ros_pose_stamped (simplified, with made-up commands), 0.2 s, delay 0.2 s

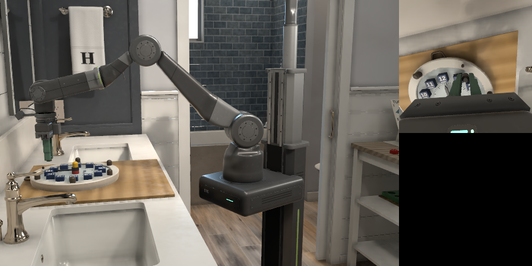R 635 -363 983, -1 0 -100, -52 -86 0, 17. Base. Camera 1070 1091 1315, -59 -79 -17, -80 60 0
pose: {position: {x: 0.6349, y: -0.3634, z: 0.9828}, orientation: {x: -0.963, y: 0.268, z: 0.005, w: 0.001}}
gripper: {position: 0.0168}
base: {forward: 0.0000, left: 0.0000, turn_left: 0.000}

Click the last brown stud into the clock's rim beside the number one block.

pose: {position: {x: 0.6562, y: -0.3684, z: 0.9829}, orientation: {x: -0.963, y: 0.268, z: 0.001, w: 0.000}}
gripper: {position: 0.0000}
base: {forward: -0.0001, left: 0.0000, turn_left: 0.000}
